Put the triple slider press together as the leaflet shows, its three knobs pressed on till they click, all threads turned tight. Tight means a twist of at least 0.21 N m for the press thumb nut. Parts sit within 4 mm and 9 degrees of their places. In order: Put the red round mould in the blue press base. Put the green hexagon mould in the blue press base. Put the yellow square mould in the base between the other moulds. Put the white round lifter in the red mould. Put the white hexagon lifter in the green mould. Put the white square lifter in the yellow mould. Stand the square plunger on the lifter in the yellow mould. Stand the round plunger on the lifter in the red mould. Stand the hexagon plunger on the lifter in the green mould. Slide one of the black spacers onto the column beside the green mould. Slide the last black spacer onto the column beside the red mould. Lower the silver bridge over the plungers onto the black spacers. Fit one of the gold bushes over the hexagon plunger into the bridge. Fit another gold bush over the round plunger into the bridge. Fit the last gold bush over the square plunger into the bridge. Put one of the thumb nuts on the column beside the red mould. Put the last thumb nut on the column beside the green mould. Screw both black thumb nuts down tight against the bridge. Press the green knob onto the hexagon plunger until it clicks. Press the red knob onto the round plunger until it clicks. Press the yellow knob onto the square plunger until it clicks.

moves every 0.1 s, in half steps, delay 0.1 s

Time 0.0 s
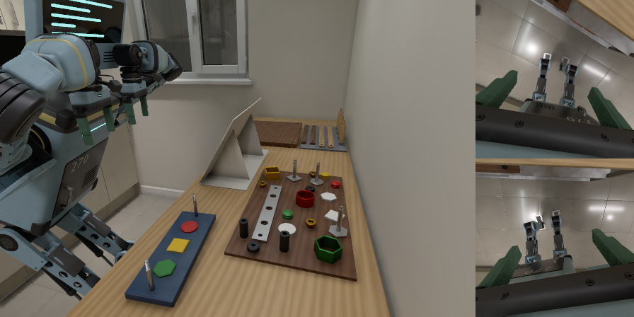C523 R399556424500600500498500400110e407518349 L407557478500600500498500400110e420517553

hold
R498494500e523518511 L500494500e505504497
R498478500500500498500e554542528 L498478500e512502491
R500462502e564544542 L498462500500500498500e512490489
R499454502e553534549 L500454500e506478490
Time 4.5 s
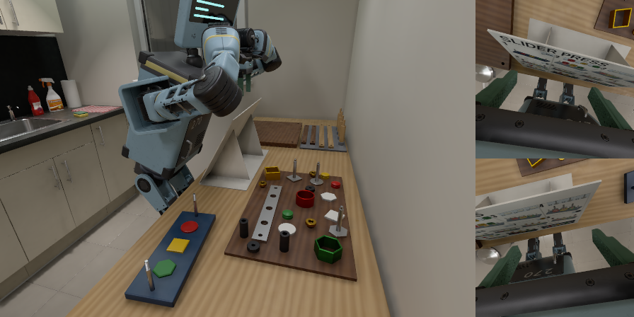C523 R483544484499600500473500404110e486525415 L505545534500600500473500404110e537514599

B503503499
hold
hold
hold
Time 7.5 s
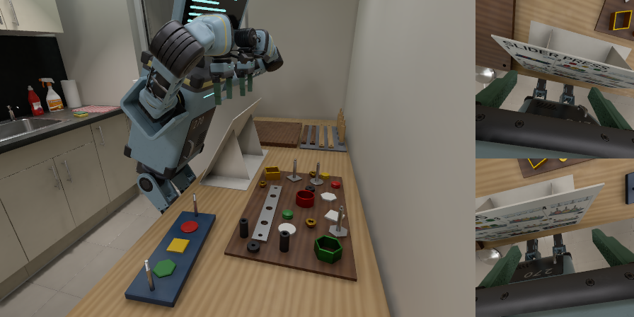C523 R484543485499600500472500404110e465501411 L506545535500600500472500404110e539514600

hold
hold
R502498499500500500464
R506496495
R514496485
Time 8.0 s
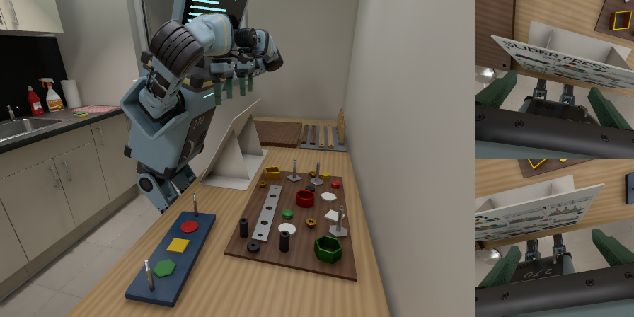C523 R484543485499600500472500404109e465500411 L506545535500600500472500404110e539514600

R537512466500502500500
R559530449500504500500e496538474
R571538439500504500500e495542473
R573542435500506500500e498548473
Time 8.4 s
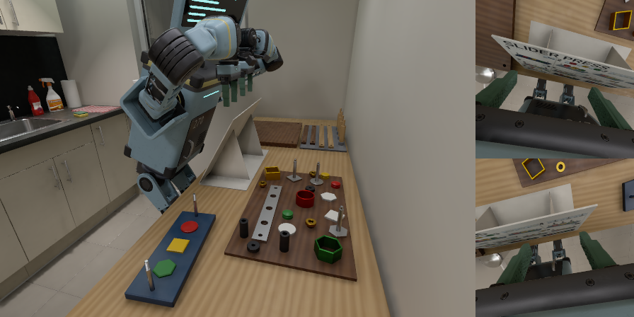C523 R492546478499600500471500404074e464506407 L506545535500600500472500404110e539514600

R573542435499508498500e500544479
R574544436499508498500e500536484
R573546438499508498500
R573548438499508498500
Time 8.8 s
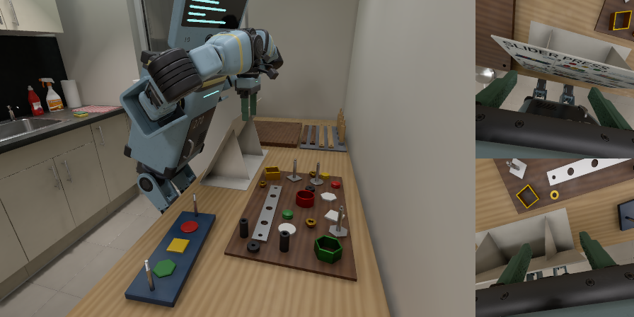C523 R509555464499600500466500406074e464515402 L506545535500600500472500404110e539514600

R571550439499508498500
R571554439500508500500
R570558440500508500500e513524500
R567560443499508498500
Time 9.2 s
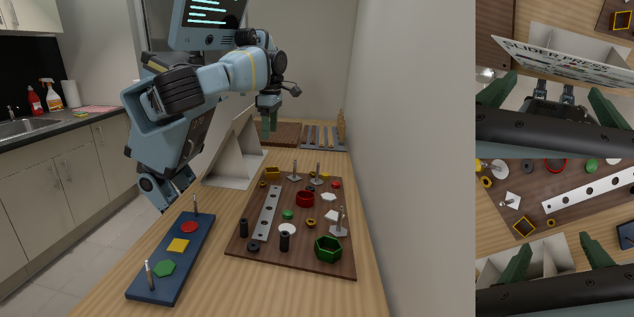C523 R525566450499600501460500408074e466523400 L506545535500600500472500404110e539514600

R565566447499508498500
R561572451499508498500
R555578453500508497500
R550582460500508497500
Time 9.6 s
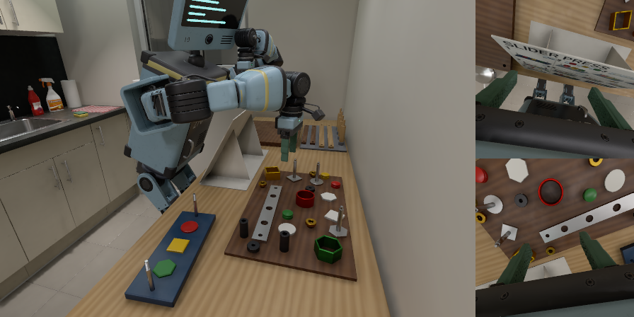C523 R539581438498600501454500411074e471529402 L506545535500600500472500404110e539514600

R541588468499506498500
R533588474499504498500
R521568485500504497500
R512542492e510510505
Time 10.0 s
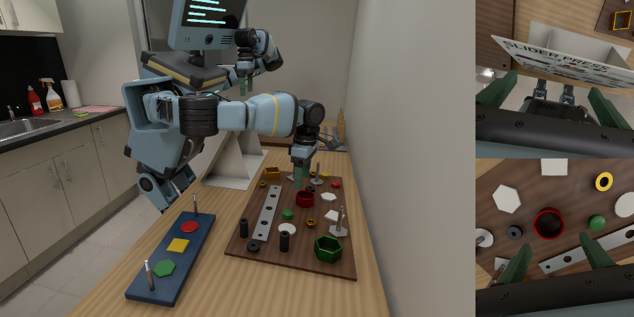C523 R548600430499600501450500414074e476538404 L506545535500600500472500404110e539514600

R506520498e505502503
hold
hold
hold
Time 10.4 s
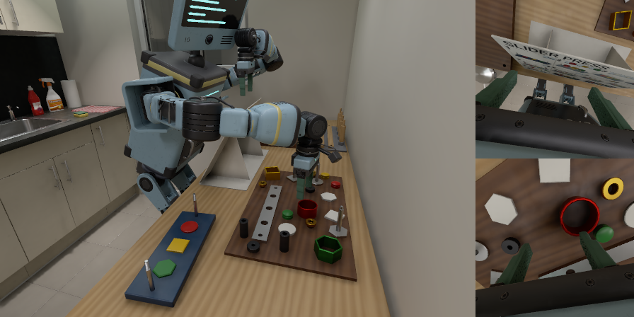C523 R550606429500600501449501414074e477540404 L506545535500600500472500404110e539514600

R499498493500504500500
R500494484500508500500
R499492474500516500500
R500496466500522500500
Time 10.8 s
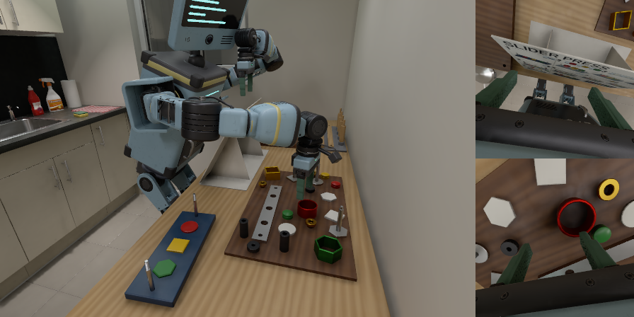C523 R549605428500600501446501416074e476540404 L506545535500600500472500404110e539514600

R500500460500526500500
R499502462500526500500
R498504470500520500500
R499504480500512500500
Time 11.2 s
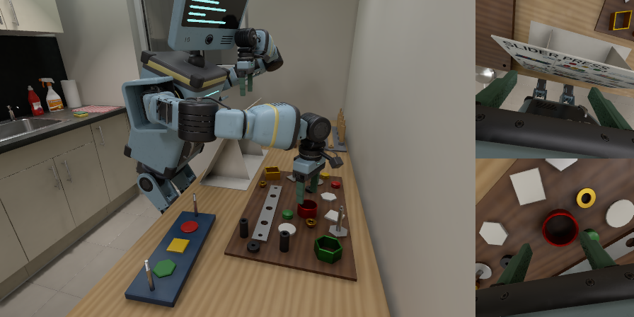C523 R549605420500600501432501427074e474540402 L506545535500600500472500404110e539514600

R501502489
hold
hold
hold
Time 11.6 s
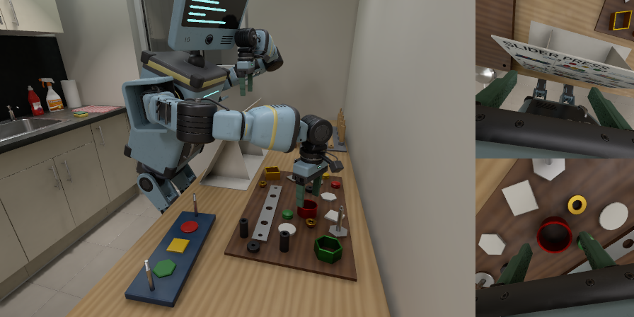C523 R549606417500600501428501431074e474541402 L506545535500600500472500404110e539514600

R500510500
R500518500
R500524500
R501524502
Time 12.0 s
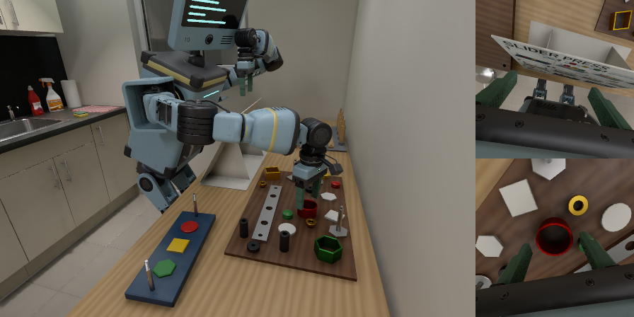C523 R549608417500600501428501431074e474542402 L506545535500600500472500404110e539514600

R500524500
R500520500
R500516500
R500510500
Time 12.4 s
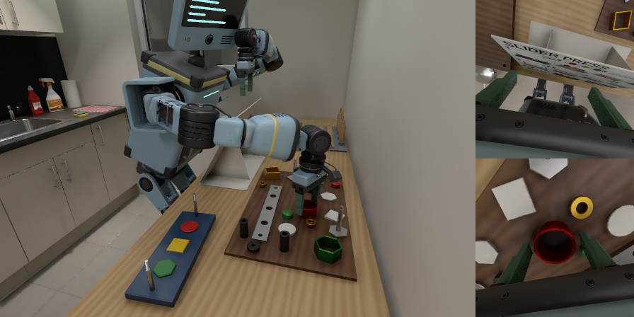C523 R550613417500600501428501431074e474544402 L506545535500600500472500404110e539514600

R500506500
hold
hold
R500500500500500500479
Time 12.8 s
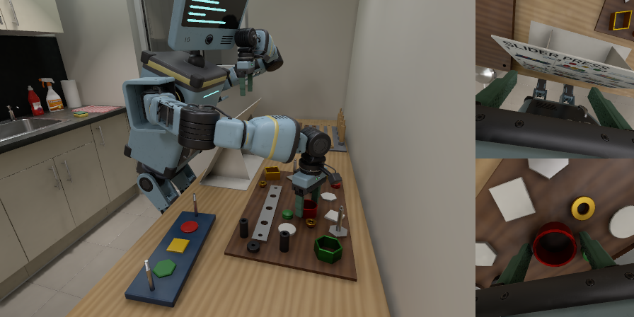C523 R550614417500600501428501431074e474545403 L506545535500600500472500404110e539514600

hold
hold
hold
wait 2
R500488500
